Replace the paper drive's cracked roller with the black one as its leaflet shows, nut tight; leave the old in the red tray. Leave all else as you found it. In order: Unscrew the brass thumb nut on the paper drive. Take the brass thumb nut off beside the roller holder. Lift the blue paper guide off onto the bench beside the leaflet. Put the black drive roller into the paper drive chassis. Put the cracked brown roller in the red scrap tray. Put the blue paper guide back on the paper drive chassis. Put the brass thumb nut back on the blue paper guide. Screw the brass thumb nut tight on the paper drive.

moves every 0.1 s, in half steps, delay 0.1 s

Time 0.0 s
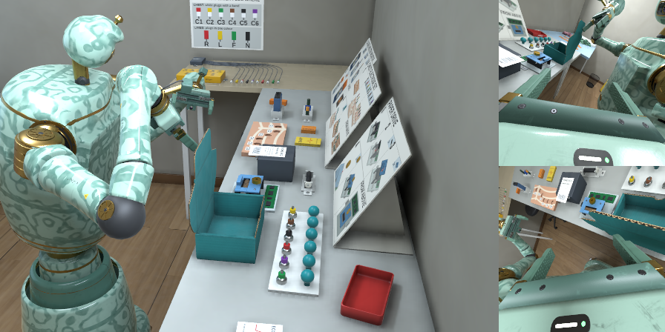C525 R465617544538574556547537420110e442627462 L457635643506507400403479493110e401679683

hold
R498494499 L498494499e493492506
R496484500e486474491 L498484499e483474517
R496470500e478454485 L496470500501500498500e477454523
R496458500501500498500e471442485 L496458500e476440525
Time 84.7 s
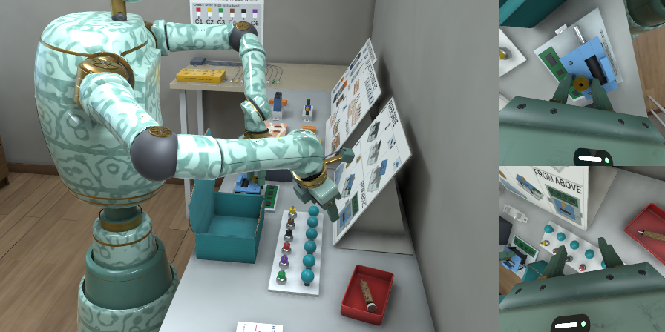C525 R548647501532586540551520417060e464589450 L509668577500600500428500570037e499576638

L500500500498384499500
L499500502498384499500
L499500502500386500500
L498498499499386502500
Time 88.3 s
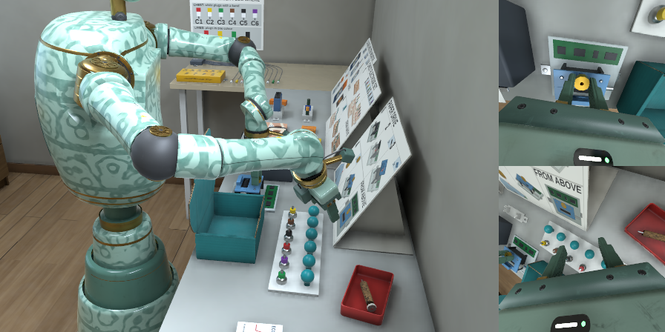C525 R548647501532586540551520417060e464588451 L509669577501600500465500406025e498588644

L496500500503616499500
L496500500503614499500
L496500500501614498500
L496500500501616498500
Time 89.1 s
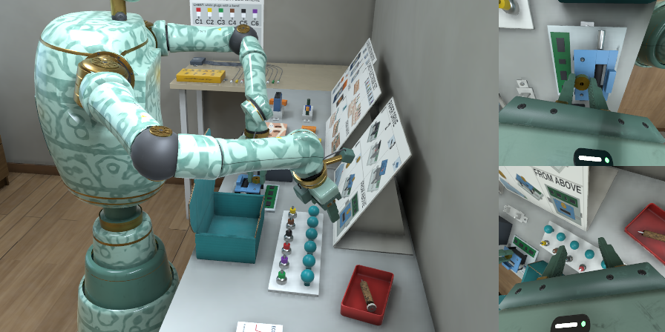C525 R548647501532586540551520417060e464588451 L510669577500600500410500544025e499578639

L496500500500614500500
L494500500500616500500
L494500500501616498500
L494500500501616498500
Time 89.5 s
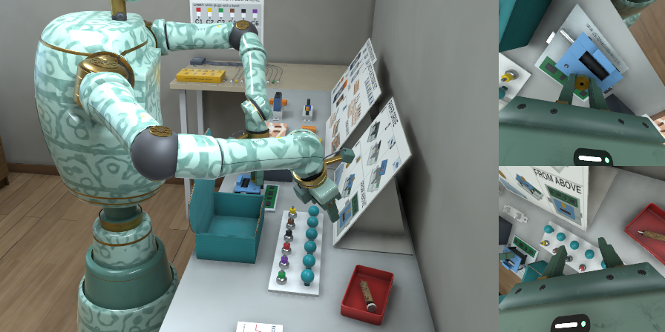C525 R548647501532586540551520417060e464588451 L510669577500600499472501596025e499575637

L494500500503616499500
L494500500502610501500
L494500500502588501500
L494500500502562501500
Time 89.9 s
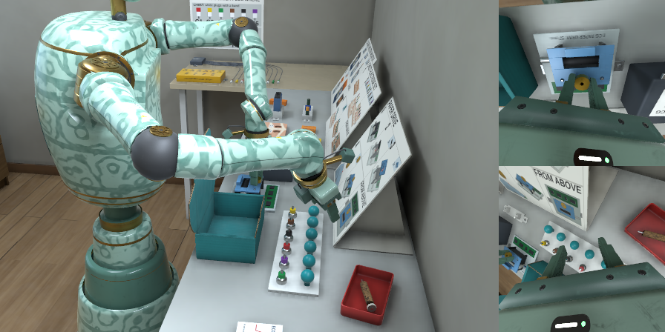C525 R548647501532586540551520417060e465588451 L510669577500600499554500584025e499572635

L494500500502534501500
L494500500502514501512
L494500500502498501500
L498500499501480498500
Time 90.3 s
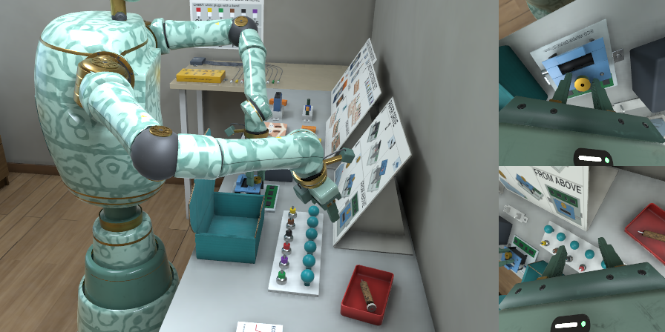C525 R548647501532586540551520417060e464588451 L509669577500600500567500574037e498571635

L500500500500442500500
L500500500500406500500
L502498501500388500500
L500498500500384500500
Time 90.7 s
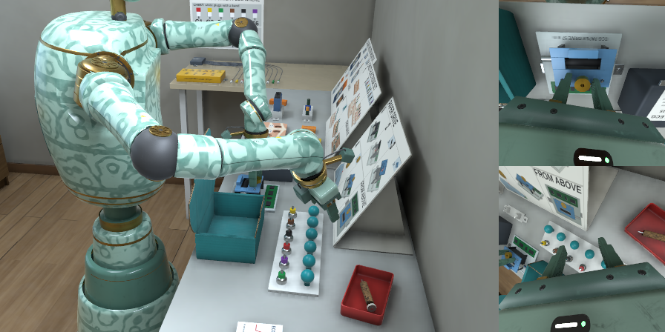C525 R548647501532586540551520417060e464588451 L509669577500600500514500599037e499573636

L500498500498384499500
L500500500498384499500
L497500501497384501500
L499500502499384502500
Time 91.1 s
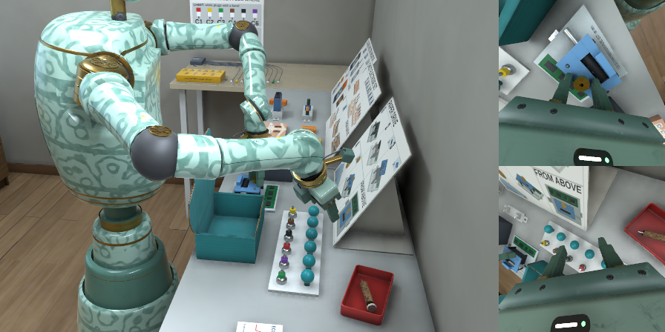C525 R548647501532586540551520417060e464588451 L509669577500600500436500577037e499576638

L500498500500384500500e500522511
L498500499500386500500
L500498500498384499500
L499498502498384499500
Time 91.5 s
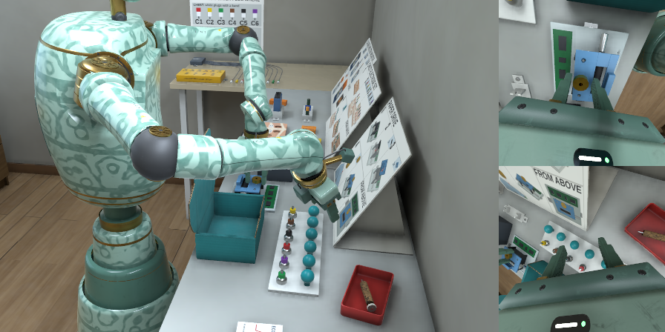C525 R548647501532586541551520417060e465588451 L509669577500600500401500515037e499579639

L499498502500384500500
L498500499500384500500
L500500500500384500500
L499500502499384502500
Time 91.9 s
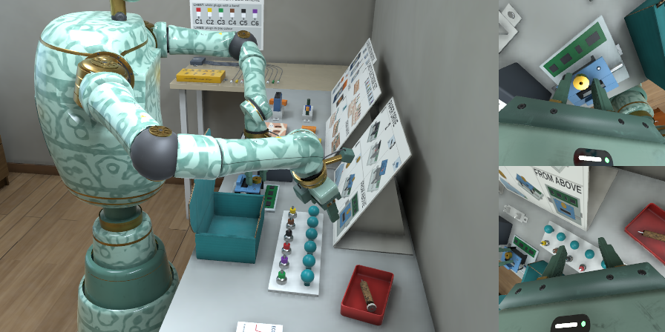C525 R548647501532586540551520417060e464588451 L509669577501600500423500436037e499583642

L500498500498384499500
L500500500500384500500
L500500500500384500500
L499500502500386500500
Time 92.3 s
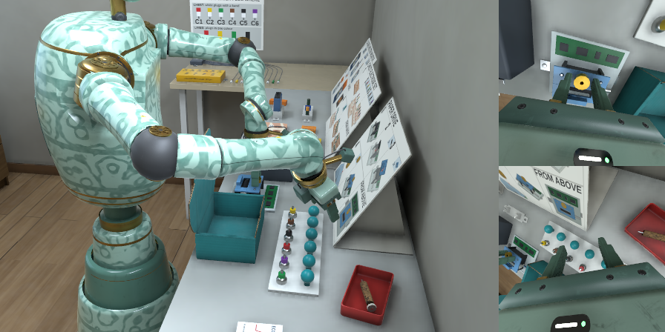C525 R548647501532586540551520417060e464588451 L509669577500600500496500400037e498589644

L497500501500386500500
L498498499499384502500
L500498500497384501500
L499500502500384500500
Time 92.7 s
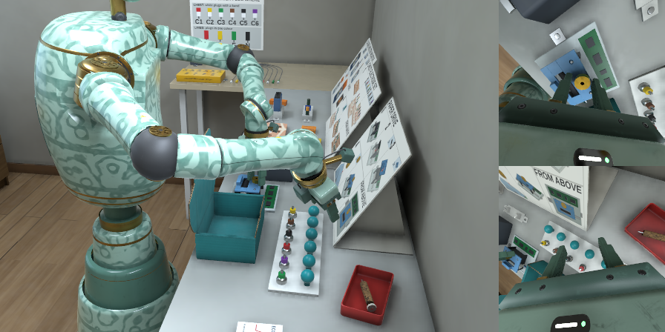C525 R548647501532586541551520417060e464588451 L509668577500600499578500437037e496597646

L499500502500384500500
L498500499500392500500
L498500499500430500500
hold
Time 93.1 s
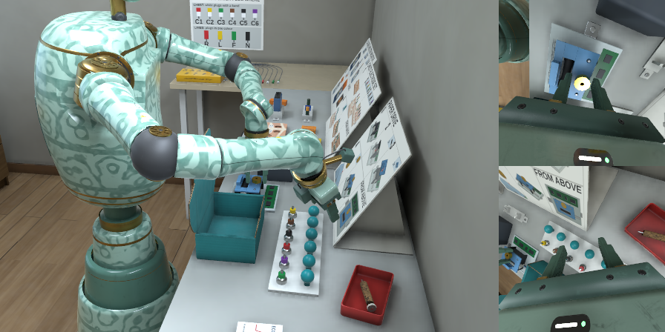C525 R548647501532586540551520417060e464588451 L509669577501600500600500500037e495602647

hold
L499500502
L499500502500500500463
L499498502500502500500
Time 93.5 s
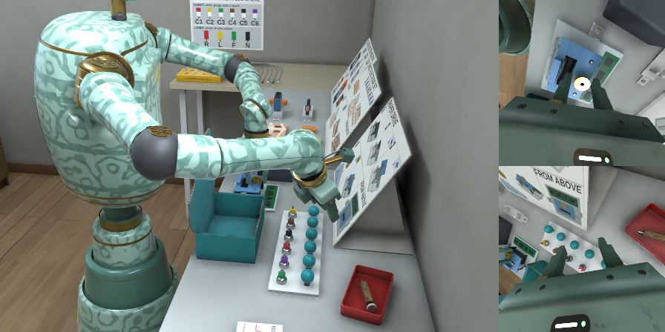C525 R548647501532586540551520417060e464588451 L509669577501600500600499505037e494603647

L498498499500510500500
L496498499500538500500
L496498499500568500500
L496498499500594500500
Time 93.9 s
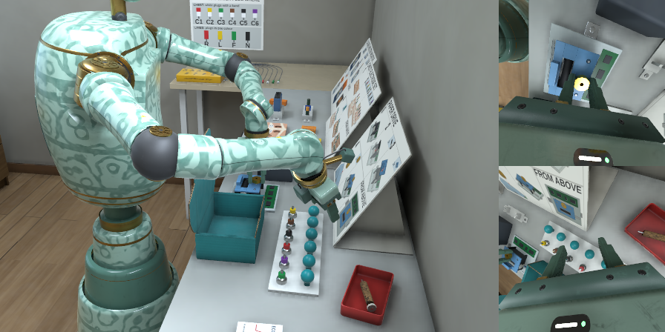C525 R548647501532586540551520417060e465588451 L509669577501600500599499488025e495602647

L496498499500608500500
L496498499501616498500
L496500499501616498500
L494500500501618498500
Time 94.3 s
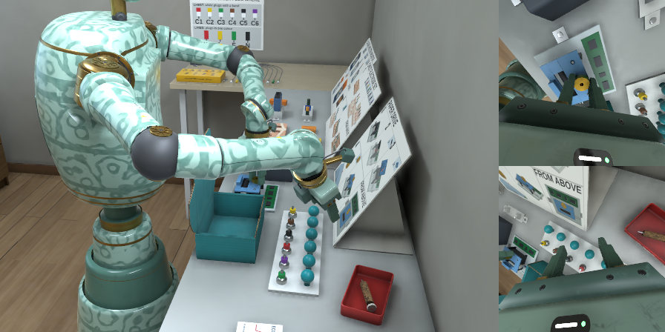C525 R548647501532586540551520417060e465588451 L510669577500600500563500422025e496596646

L494500500501618498500
L494500500501616498500
L494500500503616499500
L494500500503616499500
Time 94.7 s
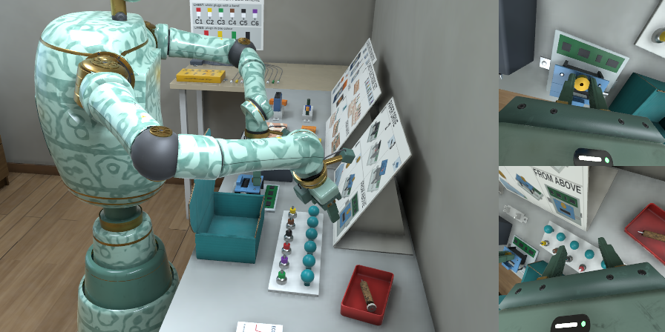C525 R548647501532586540551520417060e465588451 L510669577501600499475500403025e498588644

L494500500502618501500
L493500502502618501500
L493500502503616499500
L493500502503616499500
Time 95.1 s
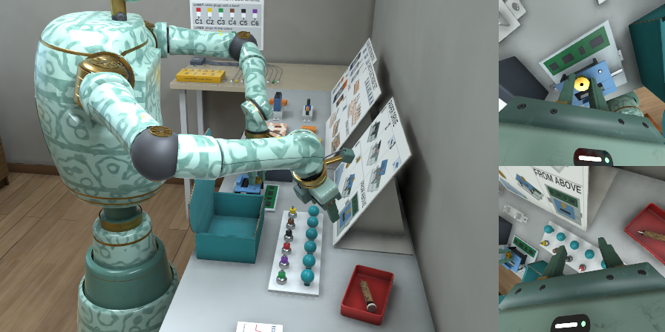C525 R548647501532586540551520417060e464588451 L510669577500600499412500453025e499583642

L495500502503618499500
L495500502503618499500
L495500502501616498500
L495500502501616498500
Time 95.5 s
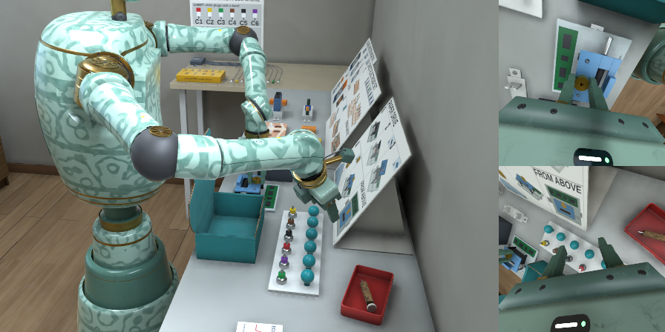C525 R548647501532586541551520417060e464588451 L509669577500600499403500524025e499580640

L495500502501616498500
L496500500501616498500
L496500500501616498500
L496500500501618498500
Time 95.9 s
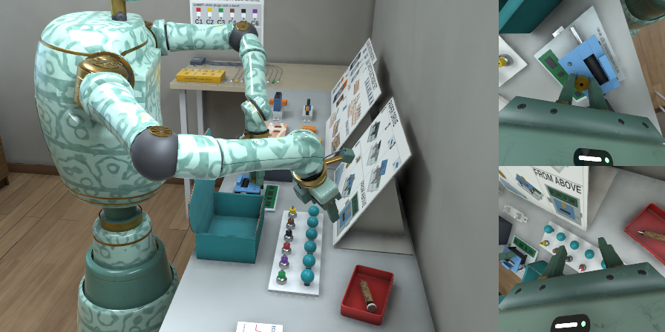C525 R548647501532586540551520417060e464588451 L509669577500600499451500587025e499576638

L496500500501618498500
L496500500501618498500
L496500499501612498500
L496500499501592498500
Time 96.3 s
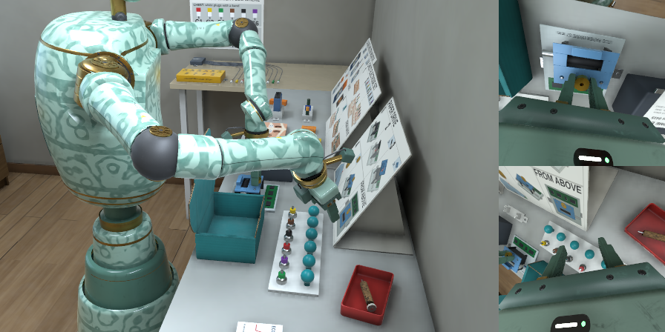C525 R548647501532586540551520417060e465588451 L509669577500600499532501595025e499573636

L496500499501564498500
L496500499501536498500
L496500499502516501512
L496500499502498501500
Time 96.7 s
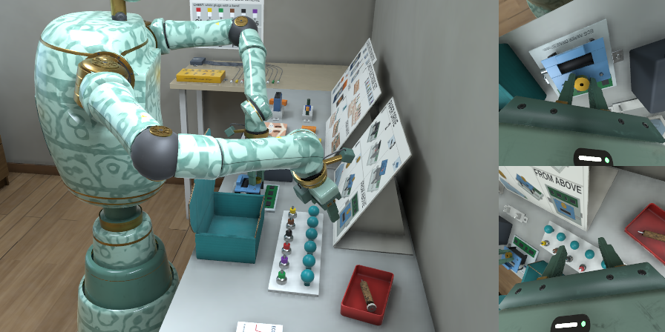C525 R548647501532586540551520417060e465588451 L509669578500600499566500575025e498571635

L496500499501480498500
L500500500501442498500
L500500500500408500500
L500498500497390501500
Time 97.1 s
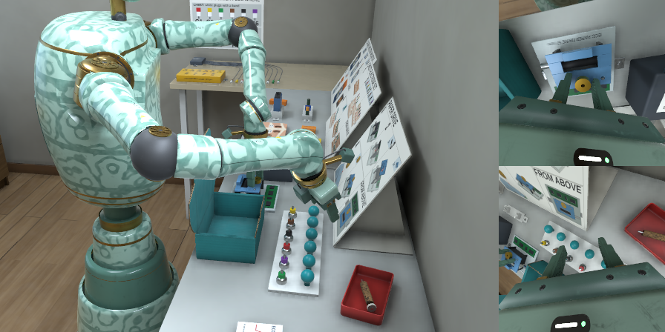C525 R548647501532586540551520417060e464588451 L509669577500600500543499590037e499572635

L499498502498384499500
L499500502500382500500
L500500500500384500500
L500498500498384499500
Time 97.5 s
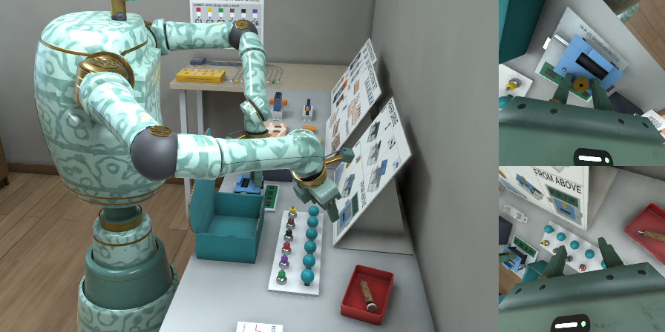C525 R548647501532586540551520417060e464588451 L509669577500600500453500588037e499575637

L500498500498384499500
L500498500497384501500
L498500499499384502500
L500500500500384500500
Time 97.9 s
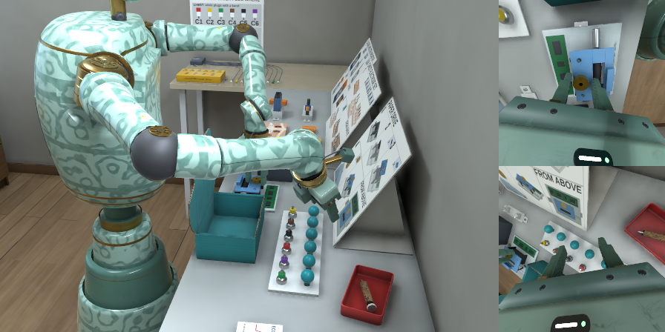C525 R548647501532586540551520417060e464588451 L509669577500600500406500535037e499577639

L499500502500384500500
L499500502498386499500
L497498501498384499500
L498498499500384500500e498530512
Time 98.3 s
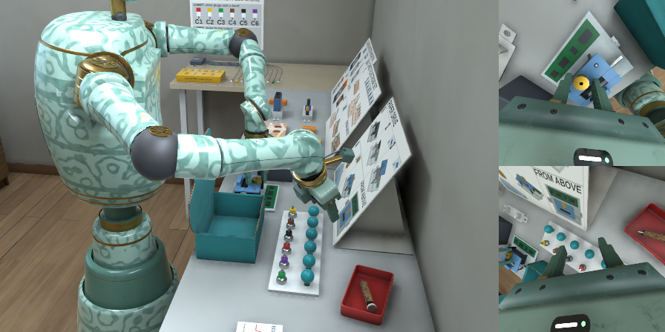C525 R548647501532586540551520417060e464588451 L509669577500600500411500454037e499581641

L500498500499384502500
L500500500499386502500
L500500500500384500500
L499500502500384500500
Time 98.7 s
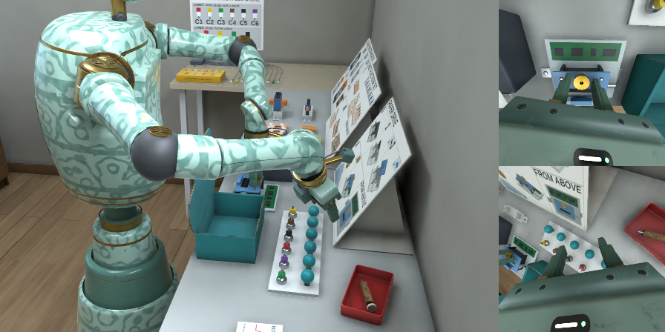C525 R548647501532586540551520417060e464589451 L509669577500600500475500403037e498588643

L499500502500384500500
L497500501500384500500
L498500499500384500500
L500500500499386502500
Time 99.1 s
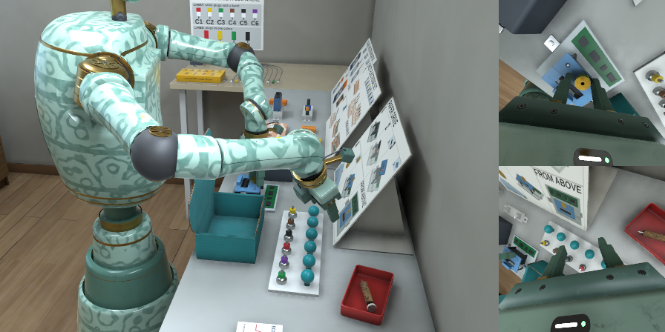C525 R548647501532586540551520417060e464589451 L509669577500600500555500416037e497593645

L500500500499386502500
L499500502500384500500
L499498502500392500500
L499498502500430500500
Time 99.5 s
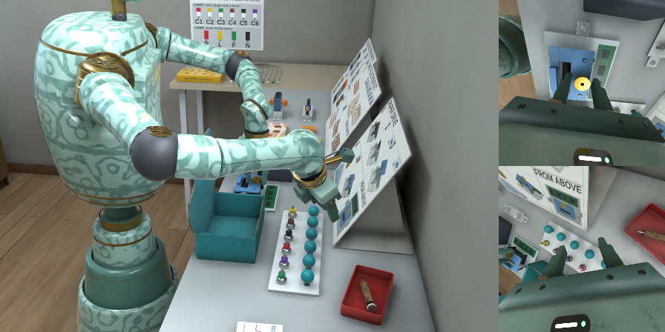C525 R548647501532586540551520417060e464589451 L509669577500600500599500484037e495600646

L498500499
hold
hold
L500498500500502500463
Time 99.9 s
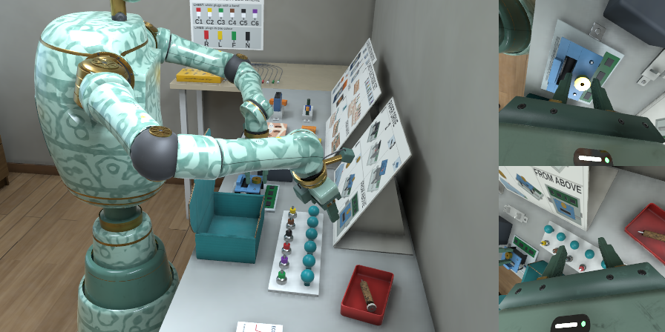C525 R548647501532586540551520417060e464589451 L509669577500600500600500505037e494603647

L498498499500510500500
L498500499500538500500
L498500499500568500500
L500498500501592498500
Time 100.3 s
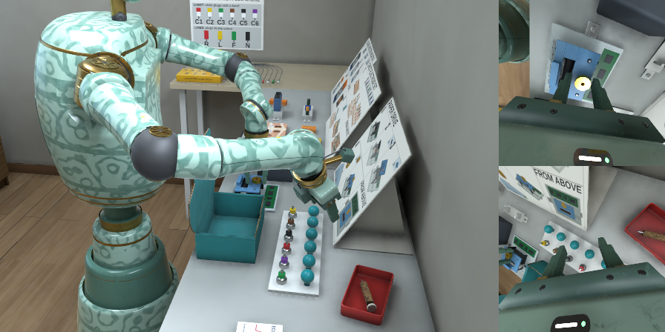C525 R548647501532586540551520417060e465589451 L509669577500600500599500486037e495602646

L500498500501606498500
L496498500500614500500
L496498500500614500500
L496498500501616498500
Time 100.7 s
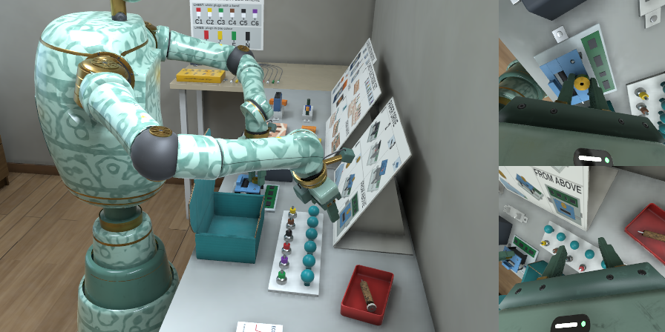C525 R548647501532586540551520417060e465589451 L509669577500600500554500416027e497594645

L496500500501616498500
L496500500501616498500
L496500499500616500500
L496500499502614501500
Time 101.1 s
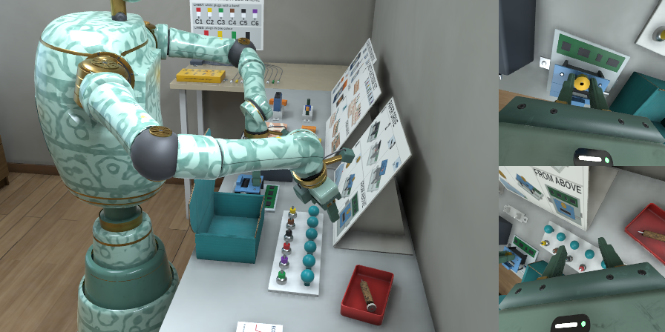C525 R548647501532586540551520417060e465589451 L509669577501600499484500401027e498590644

L496500499503616499500
L496500499501614498500
L496500499501616498500
L496500499501616498500
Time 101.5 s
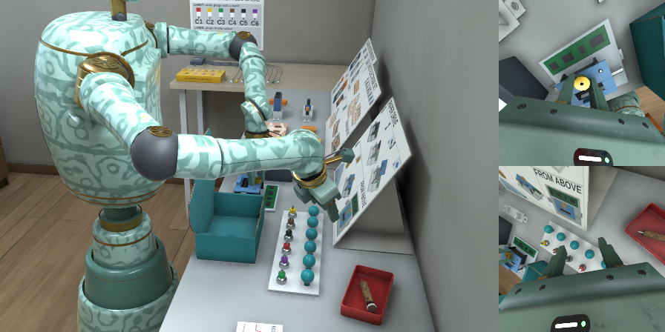C525 R548647501532586540551520417060e465589451 L509669577500600499417500445027e498584642

L494500498503616499500
L494500498503616499500
L494500498501616498500
L494500498500616500500
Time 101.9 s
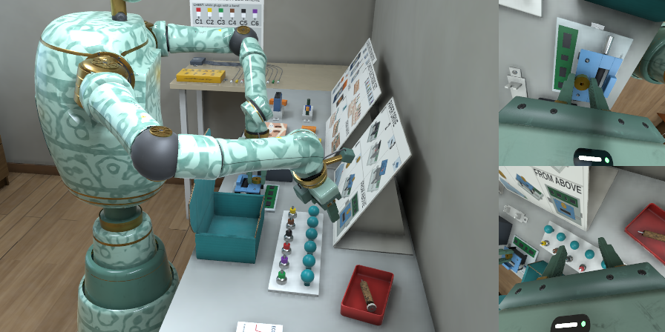C525 R548647501532586540551520417060e465589451 L510669577500600500403500525027e499579639

L494500498500614500500
L494500498500614500500
L494500498500616500500
L494500498500616500500
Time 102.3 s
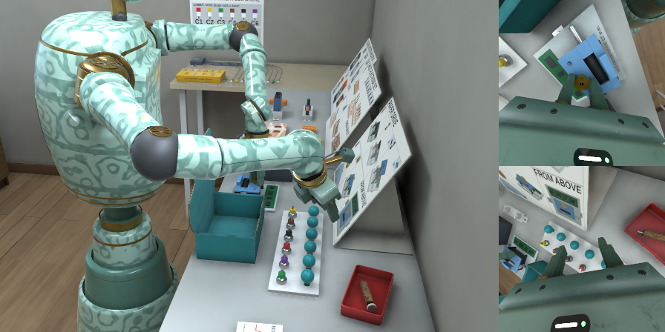C525 R548647501532586540551520417060e465589451 L510669577500600500452500588027e499576638

L494500498501616498500
L494500498501616498500
L494500498502612501500
L494500498502590501500
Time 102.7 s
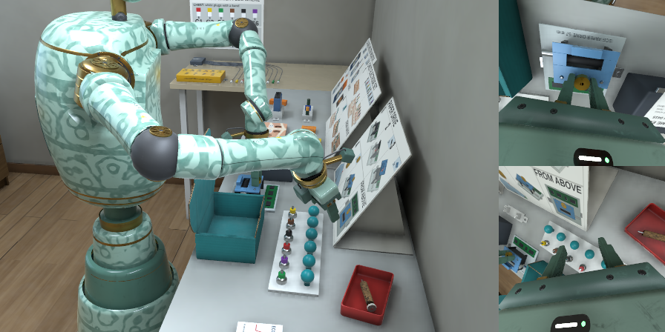C525 R548647501532586540551520417060e465589451 L510669577501600499533500594027e499573636

L494500498502562501500
L494500498500534500500
L494500498500516500510
L494500500500502500500
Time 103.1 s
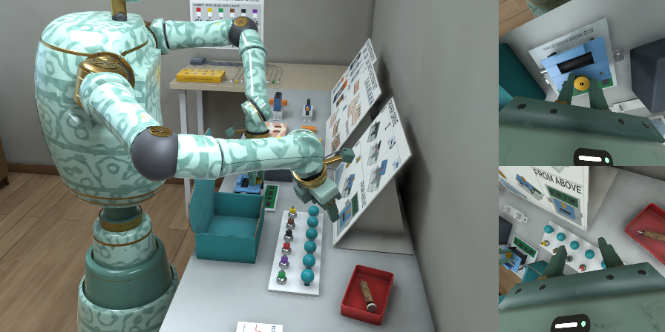C525 R548647501532586540551520417060e465589451 L510669577500600499567500575027e499571635

L494500498500490500500
L498500499500452500500
L500500500500414500500
L499498502500396500500
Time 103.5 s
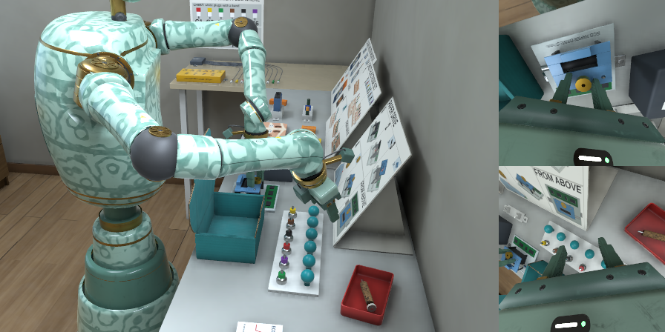C525 R548647501532586540551520417060e464589450 L509669577500600500549500587037e499572635

L500498500500392500500
L497500501500392500500
L500500500498392499500
L500498500498390499500
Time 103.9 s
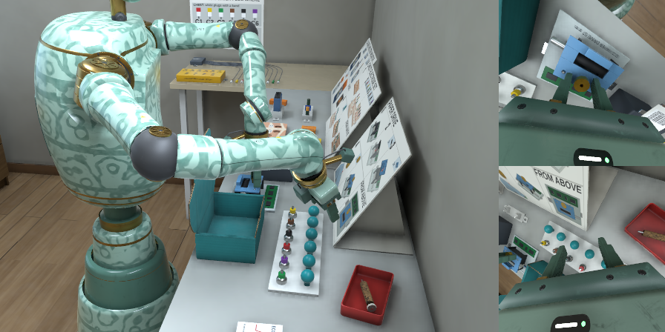C525 R548647501532586541551520417060e464589451 L509669577500600500465500594037e499575636

L500498500500390500500
L499500502499392502500
L500500500498392499500
L497500501498392499500
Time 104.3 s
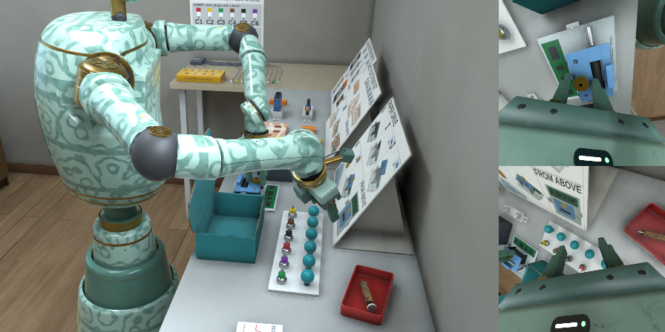C525 R548647501532586541551520417060e464589451 L509669577500600500414500550037e499577638

L498498499498392499500
L500498500499392502500
L500500500499392502500
L499500502500392500500
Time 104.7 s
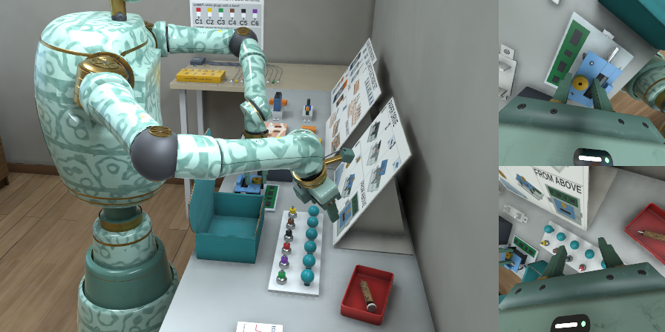C525 R548647501532586540551520417060e464589451 L509669577500600500403500475037e499581640

L497500501500392500500
L500498500500392500500
L500500500500392500500
L500498500500390500500
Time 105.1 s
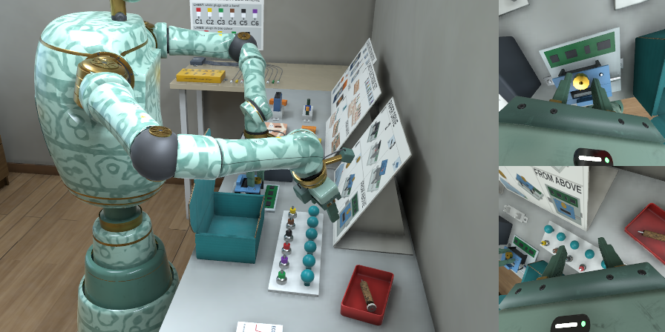C525 R548647501532586540551520417060e464589451 L509669577500600500449500414037e498585642

L497500501500390500500
L500498500500392500500
L500500500498392499500
L500500500498392499500
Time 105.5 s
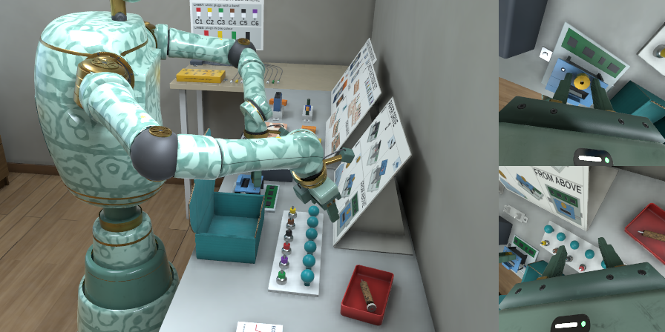C525 R548647501532586540551520417060e464589451 L509669577500600500525500403037e498590644

L499500502499400502500
L499500502499436502500
L500500500500474500500
hold
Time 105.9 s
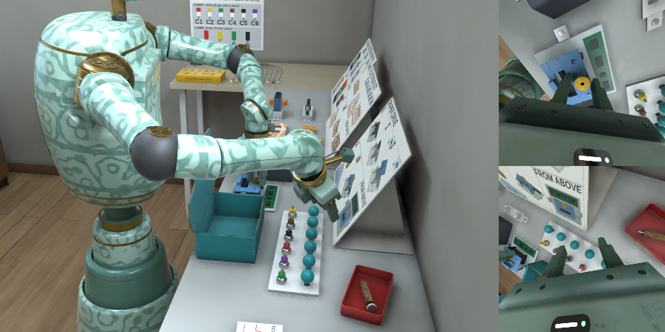C525 R548647501532586540551520417060e464589451 L509669577500600499574500433037e497595646

L498498499
L497498501500496500500
L499498502500470500500
L500500500500444500500
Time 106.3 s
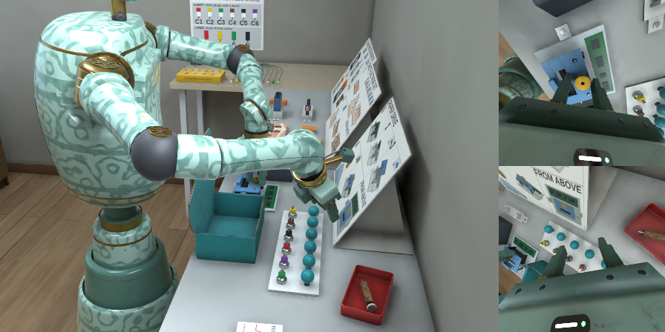C525 R548647501532586540551520417060e464589451 L509669577500600500580500440037e496596646

L500500500500454500500
hold
hold
hold
